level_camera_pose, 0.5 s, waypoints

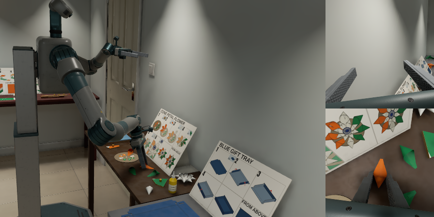R -55 740 1573, 29 96 -5, -18 0 -98, 35. L -128 165 1983, 91 7 -41, -41 -3 -91, 128. Camera 758, 2 25 97, 100 -7 0
R486685643529596495482500402035 L468541746591507459459497409128

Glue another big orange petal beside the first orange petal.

R484677645529596495482500402031
